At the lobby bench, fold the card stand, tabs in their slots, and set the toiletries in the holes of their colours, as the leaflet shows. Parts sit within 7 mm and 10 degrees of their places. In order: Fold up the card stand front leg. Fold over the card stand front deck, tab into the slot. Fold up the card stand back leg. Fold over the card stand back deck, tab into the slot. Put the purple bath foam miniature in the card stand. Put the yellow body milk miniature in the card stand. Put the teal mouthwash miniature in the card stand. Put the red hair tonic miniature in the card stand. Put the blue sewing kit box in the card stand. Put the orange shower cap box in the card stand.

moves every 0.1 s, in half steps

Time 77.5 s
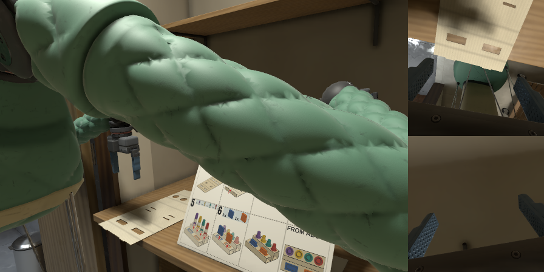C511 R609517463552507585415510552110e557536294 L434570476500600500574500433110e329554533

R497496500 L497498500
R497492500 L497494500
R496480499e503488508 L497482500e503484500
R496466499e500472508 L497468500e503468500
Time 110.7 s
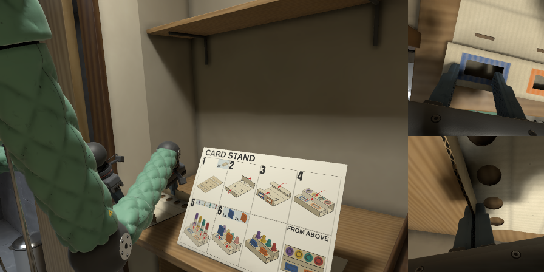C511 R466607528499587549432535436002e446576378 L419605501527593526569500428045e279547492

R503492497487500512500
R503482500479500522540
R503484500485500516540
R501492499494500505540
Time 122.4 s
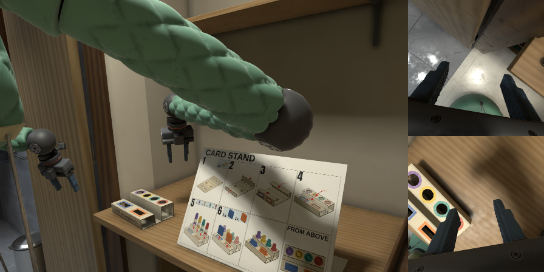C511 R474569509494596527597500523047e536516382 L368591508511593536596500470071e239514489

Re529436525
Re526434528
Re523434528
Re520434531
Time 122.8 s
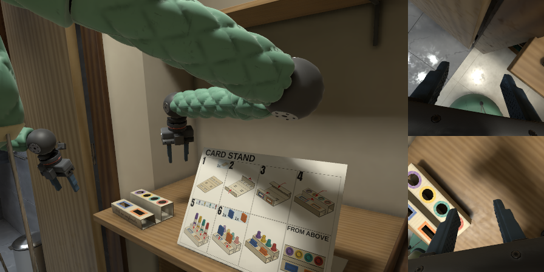C511 R474569509494596527597500522047e543502386 L368591508511593536596500470071e239514489

Re517434530
Re514434533
Re511430536
Re509434533
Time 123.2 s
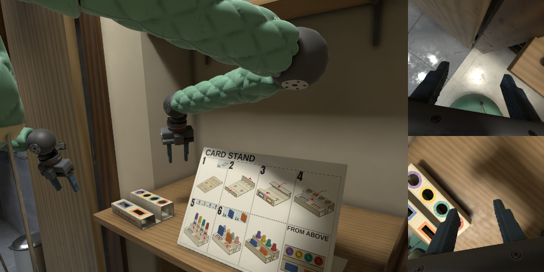C511 R474569509494596527597500523047e547487392 L368591508511593536596500470071e239514489

Re506432536
Re503434535
Re498432540
Re497430538
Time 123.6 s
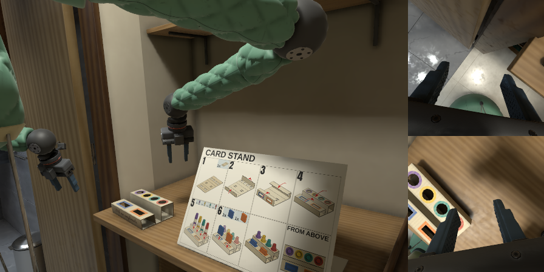C511 R474569509494596527597500523047e548472398 L368591508511593536596500470071e239514489

Re491432544
Re488432543
Re485432543
Re486452535
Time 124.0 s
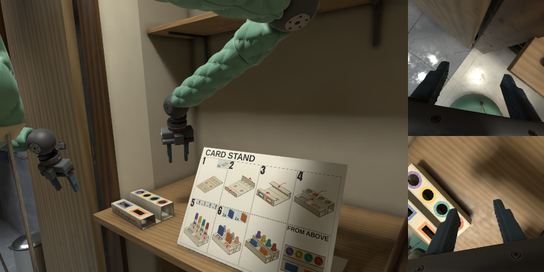C511 R474569509494596527597500523047e547457405 L368591508511593536596500470071e239514489

hold
hold
hold
hold
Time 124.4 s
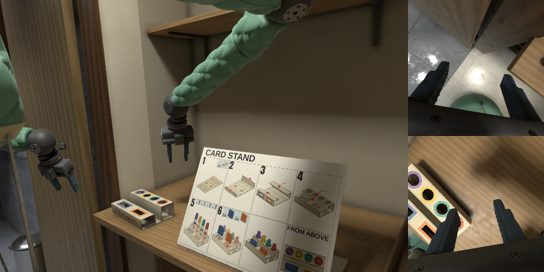C511 R474569509494596527597500523047e546454407 L368591508511593536596500470071e239514489

hold
R536482486500508500500
R576468473500518500500e526478452
R608464463500532500500e535474429
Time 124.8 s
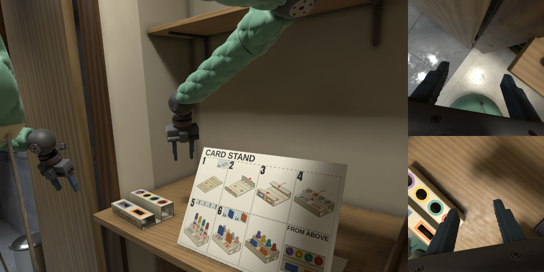C511 R482566506495596527599500516047e549452401 L368591508511593536596500470071e239514489

R618470457500544500500e533484426
R626476454499552501500e530494423
R628480453499558501500e526496427
R626486454500562500500e521496434
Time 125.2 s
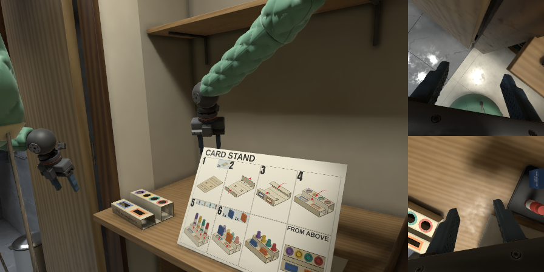C511 R507561497504596527598501480047e556448383 L368591508511593536596500470071e239514489

R625492453499564499500e518502437
R624496451499562499500e515508440
R625504447500562500500e512510445
R624514446500560500500e509514454
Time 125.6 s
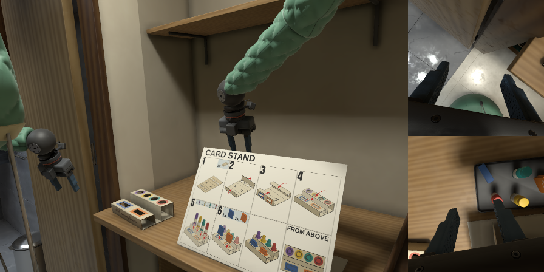C511 R534560488516596521579501438047e560449369 L368591508511593536596500470071e238513489

R620524444500556500500e506520465
R617536444499552499500e504524469
R610550442499546499500e503530473
R599562439500538500500e501538477
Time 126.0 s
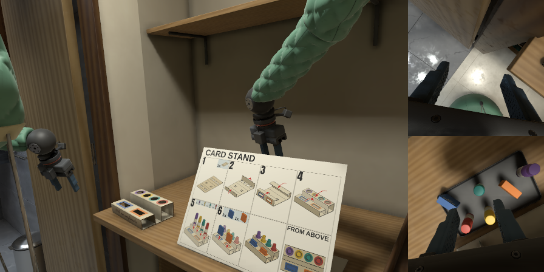C511 R558568476522597513550500414047e561453360 L368591508511593536596500470071e238514489

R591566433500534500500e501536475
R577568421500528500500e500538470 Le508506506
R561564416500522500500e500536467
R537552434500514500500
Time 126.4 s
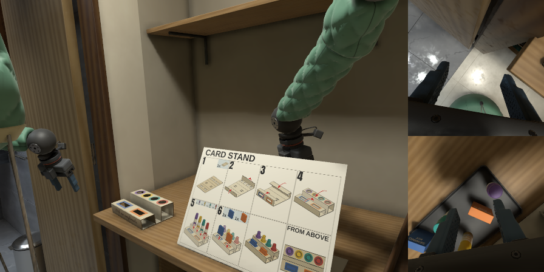C511 R575582461524597508531500405047e562459351 L368591508511593536596500470071e239513489

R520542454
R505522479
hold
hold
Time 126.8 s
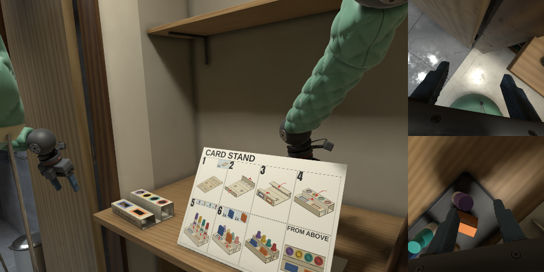C511 R578589455524597507528500404047e562462348 L368591508511593536596500470071e239513489

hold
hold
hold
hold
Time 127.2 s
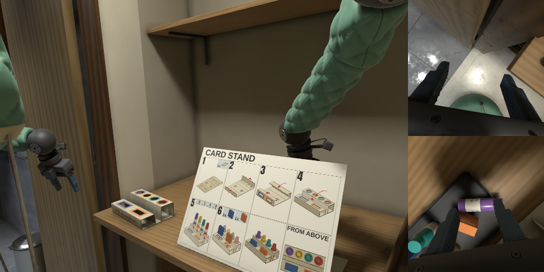C511 R578589455524597507528500404047e562462348 L368591508511593536596500470071e239513489

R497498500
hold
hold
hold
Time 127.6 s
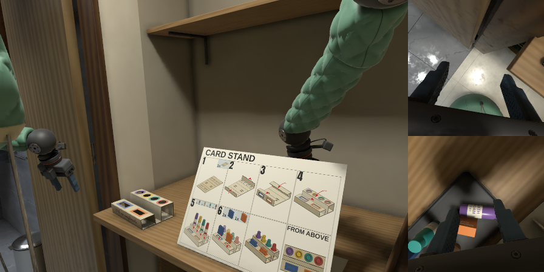C511 R577589456524597507528500404047e562462348 L368591508511593536596500470071e239513489

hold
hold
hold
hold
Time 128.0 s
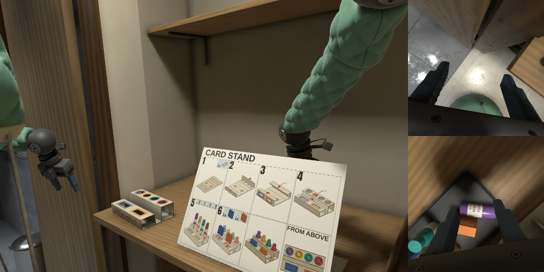C511 R577589456524597507528500404047e562462348 L368591508511593536596500470071e239513489

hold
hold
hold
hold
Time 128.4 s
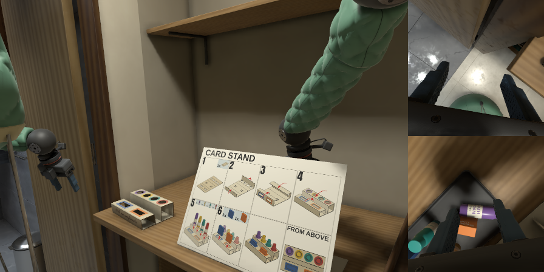C511 R577589456524597507528500404047e562462348 L368591508511593536596500470071e239513489

hold
R496500498494480508500
R493502498488460519497
R493504498483448526500
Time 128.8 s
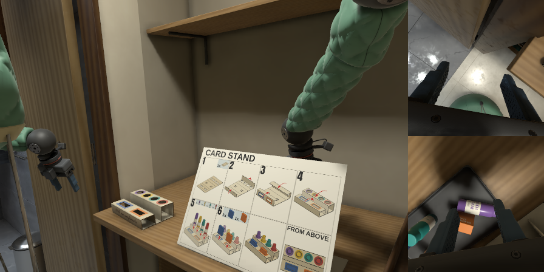C511 R577589456517598506542498409047e562462349 L368591508511593536596500470071e239513489

R492504497482444528500e497508538
R490506493482440525500e496512537
R491508490484440521500e494516535
R488512484485436516500e494518535
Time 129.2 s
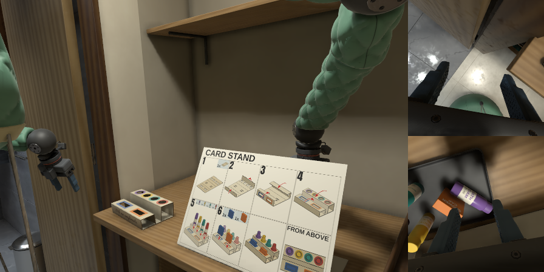C511 R575591455498600496576499435044e561463353 L368591508511593536596500470071e239513489

R487514482487434509497e494514532
R484514480490432504500e496512528
R485514478490434504500e496510528
R488512481491444502500e496508528
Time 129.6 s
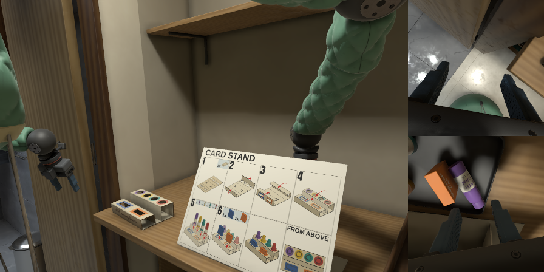C511 R573595451497599488596499472041e561464357 L368591508511593536596500470071e239513489

R491508487493458501500
R493504493496474501500
hold
R500496497
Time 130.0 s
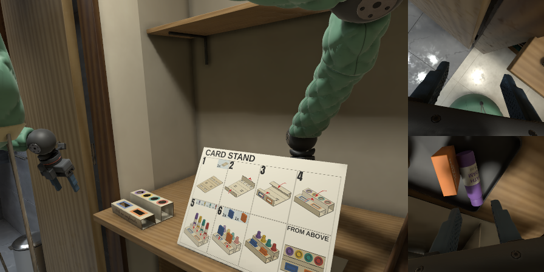C511 R571597449499598483600500498041e560464359 L368591508511593536596500470071e239513489

R500496497
hold
hold
hold
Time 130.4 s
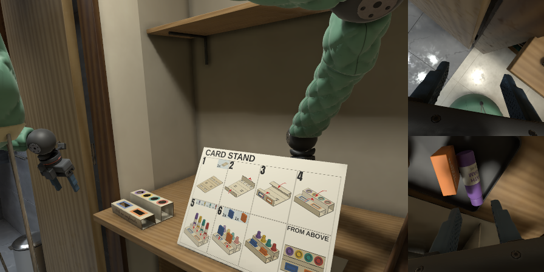C511 R571596449499598483600500498041e560464359 L368591508511593536596500470071e239513489

hold
hold
hold
hold
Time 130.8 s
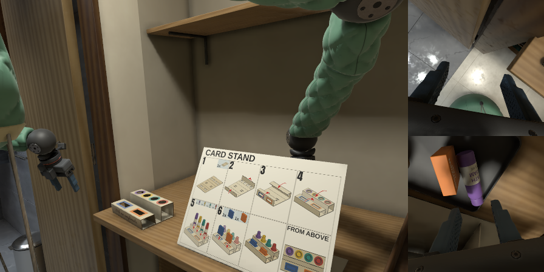C511 R571596449499598483600500498041e560464359 L368591508511593536596500470071e239513489

hold
hold
hold
hold
